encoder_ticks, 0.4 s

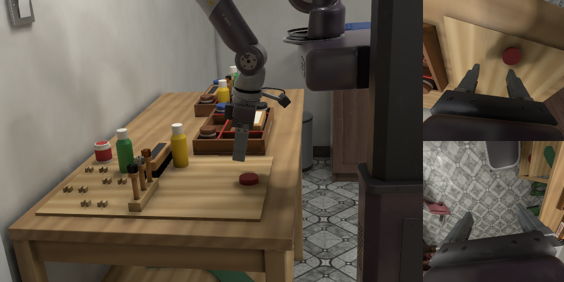R joints -7 -8 18 125 0 45 7, 311 -158 354, 0 0 -100, 0 100 0, 94. L joints 82 30 58 122 -1 -40 6, 86 361 73, 4 17 -99, -100 4 -3, 60. Torso joints 815. Base. Camera -994 297 480, 94 11 -33, 9 -99 -8
1973,1951,2257,3475,2049,2558,2122,94,2985,2394,2707,3433,2034,1593,2119,60,815,0,0,2048

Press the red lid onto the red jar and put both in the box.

1972,1952,2257,3474,2048,2557,2124,94,3136,2413,2737,3429,2043,1567,2048,60,815,0,0,2048
